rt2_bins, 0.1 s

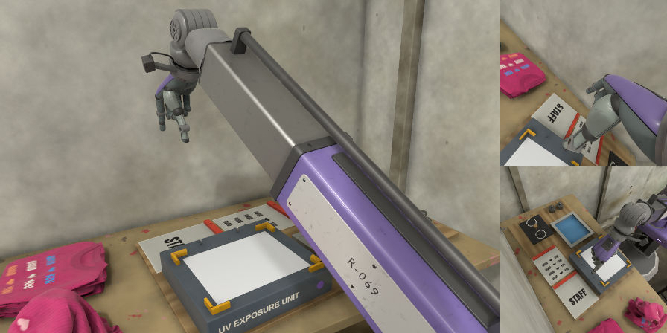R 744 27 352, 0 0 -100, 100 0 0, 65, tips 15 -10 122, 16 103 119, 6 37 87, -9 32 79, -18 32 71. Base. Camera 15 333 531, 78 -54 -33, -58 -81 -4

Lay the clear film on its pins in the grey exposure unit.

0 128 128 128 128 128 128 77 128 128 128 128 128 128 128 128 128 128 128 128 128 128 128 126 108 128
